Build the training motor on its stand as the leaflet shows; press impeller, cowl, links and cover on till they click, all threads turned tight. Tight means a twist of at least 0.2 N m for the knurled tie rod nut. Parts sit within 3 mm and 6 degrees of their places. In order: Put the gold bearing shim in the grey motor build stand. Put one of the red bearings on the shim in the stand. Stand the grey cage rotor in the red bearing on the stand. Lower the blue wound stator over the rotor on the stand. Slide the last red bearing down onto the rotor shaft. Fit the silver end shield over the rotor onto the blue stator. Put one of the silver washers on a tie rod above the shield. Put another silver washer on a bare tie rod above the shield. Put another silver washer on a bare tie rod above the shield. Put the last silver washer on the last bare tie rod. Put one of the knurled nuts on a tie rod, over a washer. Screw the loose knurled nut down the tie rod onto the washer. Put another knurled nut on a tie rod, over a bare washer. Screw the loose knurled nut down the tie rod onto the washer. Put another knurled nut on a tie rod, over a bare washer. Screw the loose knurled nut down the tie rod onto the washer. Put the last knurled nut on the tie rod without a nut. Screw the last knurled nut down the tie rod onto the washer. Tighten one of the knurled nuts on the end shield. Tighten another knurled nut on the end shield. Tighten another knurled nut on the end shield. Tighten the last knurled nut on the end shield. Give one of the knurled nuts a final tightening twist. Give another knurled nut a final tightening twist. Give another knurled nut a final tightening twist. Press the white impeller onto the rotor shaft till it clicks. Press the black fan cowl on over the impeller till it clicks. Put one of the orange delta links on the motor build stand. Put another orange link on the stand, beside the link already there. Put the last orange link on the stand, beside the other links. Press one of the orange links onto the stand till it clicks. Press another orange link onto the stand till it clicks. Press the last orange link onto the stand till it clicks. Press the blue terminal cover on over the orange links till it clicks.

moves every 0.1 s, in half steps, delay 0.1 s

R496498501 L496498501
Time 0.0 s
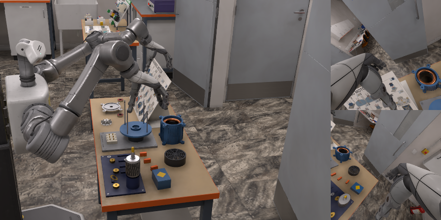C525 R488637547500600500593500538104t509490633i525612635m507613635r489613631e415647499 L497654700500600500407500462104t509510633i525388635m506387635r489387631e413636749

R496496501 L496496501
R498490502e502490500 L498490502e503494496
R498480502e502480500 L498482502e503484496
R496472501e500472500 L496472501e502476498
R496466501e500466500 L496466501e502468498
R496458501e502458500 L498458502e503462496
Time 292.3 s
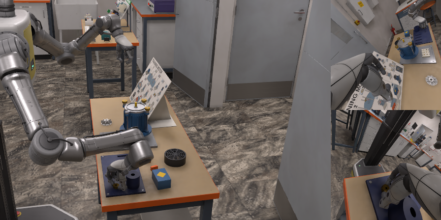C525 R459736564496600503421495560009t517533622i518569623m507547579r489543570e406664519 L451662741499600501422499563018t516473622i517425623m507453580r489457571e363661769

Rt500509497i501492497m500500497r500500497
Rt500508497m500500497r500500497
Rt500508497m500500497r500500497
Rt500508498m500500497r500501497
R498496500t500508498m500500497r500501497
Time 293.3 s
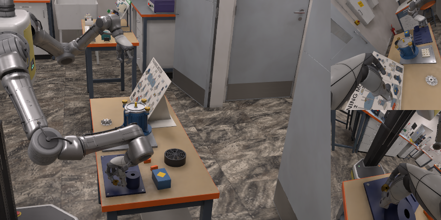C525 R458730564496600503421495561008t517534622i518569623m507548569r489545561e406662517 L451662741499600501422499563018t516473622i517425623m507453580r489457571e363661769

R458432542500506500500t500508498
R456428552502508500500t500508497
R457426558502508502500t500508497
R467430569502508502500t500508497
R478434575502508502500t500508498
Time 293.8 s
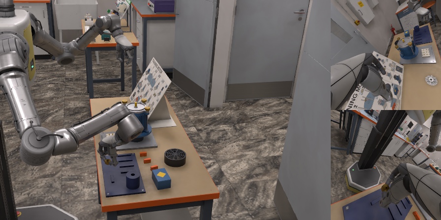C525 R449712576497600503424496565009t517534622i518569623m507548568r489547560e402658511 L451662741499600501422499563018t516473622i517425623m507453580r489457571e363661769

R490440582502508502500t500508498
R501446588502508500500t500508498
R515454593502508500500t500508498
R521460593502508500500t500508498
R525464593502506500500t500508498
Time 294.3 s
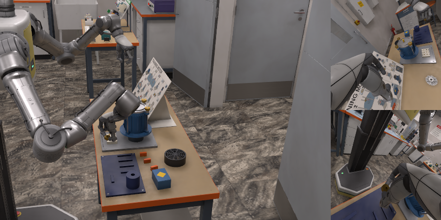C525 R447697599497600503429495571009t517534622i518569623m507548568r489547560e411660519 L451662741499600501422499563018t516473622i517425623m507453580r489457571e363661769

R527464592500506500500t500508498e557512576
R527464592500508500500t500508497
R525462593502508498500t500508497
R525464591502508498500t499508497
R526464589502508498500t499508498
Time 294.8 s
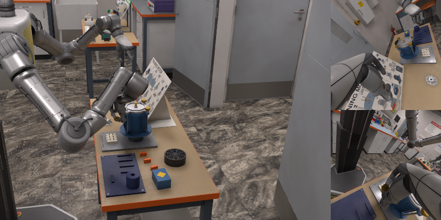C525 R455688624496600503434495575009t517534622i518569623m507548568r489547560e427662539 L451663741499600501422499563018t516473622i517425623m507453580r489457571e362661768

R525466585500506498500t499508498
R523468581500506498500t499508498
R520482568502506498500t499508498
R514498550502504498500t499508498
R506520528t499508498
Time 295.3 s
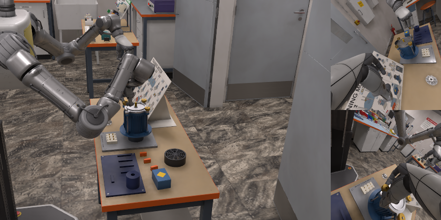C525 R462680647497600503439495579009t517534622i518569623m507548568r489547560e438658558 L451663741499600501422499563018t516473622i517425623m507453580r489457571e362661769

R502532509500502500500t499508497
R498524498t499508497
Rt499508497
R498498498502500498500t499508498
Rt499508498i502491497
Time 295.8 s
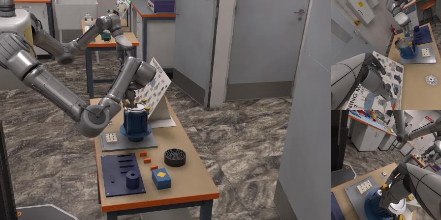C525 R463685651496600503440495580009t517534622i518569623m507548568r489547560e438660561 L451663741499600500422499563018t516473622i517425623m507453580r489457571e362661769

Rt499508498
Rt499508498
Rt499508498
Rt499508498i501492497
Rt499508497
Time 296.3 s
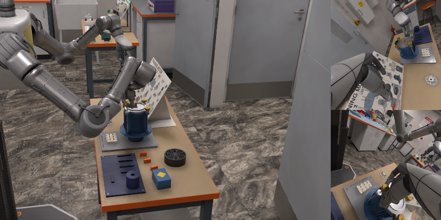C525 R463685651497600504440495580009t517534622i519568623m507548568r489547560e438660561 L451663741499600500422499563018t516473622i517425623m507453580r489457571e362661769

Rt499508497
Rt499508497
Rt499508498
R499498496t499508498
Rt499508498
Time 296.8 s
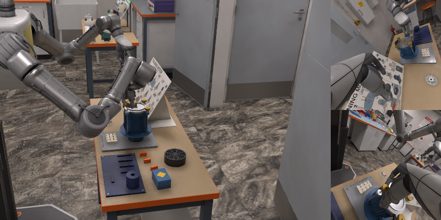C525 R463685651497600504440495580009t517534622i519568623m507548568r489547560e438660561 L451663741499600500422499563018t516473622i517425623m507453580r489457571e362661769

Rt499508498
Rt499508497
Rt499508497
Rt499508497
R497502497t499508498
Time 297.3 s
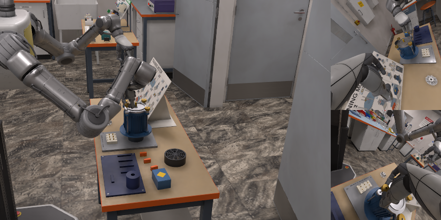C525 R463685651497600504440495580009t517534622i519568623m507548568r489547560e438660561 L451663741499600500422499563018t516473622i517425623m507453580r489457571e362661769

R496506499500500498500t499508498
R496508501t499508498
R496508499t499508498
R498510498t499508498
R498510498t499508497
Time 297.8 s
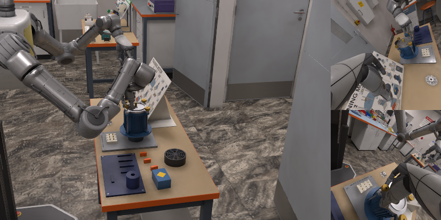C525 R463687651498600504440495580009t517534622i519568623m507548568r489547560e437661561 L451663741499600500422499563018t516473622i517425623m507453580r489457571e362661769

R498510498t499508497
R498510498t499508497
R498510498t499508498
R498508498t499508498
R498506498t499508498
